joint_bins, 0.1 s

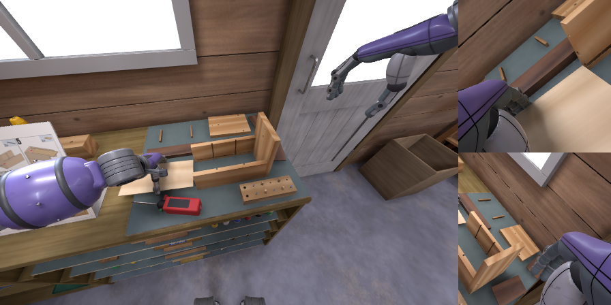R joints 108 73 -52 118 96 -82 11, 443 -248 336, 0 0 -100, 82 57 0, 62, tips 15 8 124, 21 85 126, 4 85 125, -12 86 122. L joints 65 64 -65 122 26 -71 71, 461 247 27, -1 4 -100, -99 -13 1, 96, tips 15 21 118, 21 -110 121, 4 -107 125, -13 -109 121. Torso joints 441. Base. Head 0 49. Camera 161 0 501, 66 0 -75, 0 -100 0

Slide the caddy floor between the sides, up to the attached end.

128 128 128 128 128 128 128 167 128 128 128 128 128 128 128 128 128 128 128 128 128 128 128 128 128 128 128 255 128 128 128 128 128 128 128 128 128 128 128 128 128 128 128 128 128 128
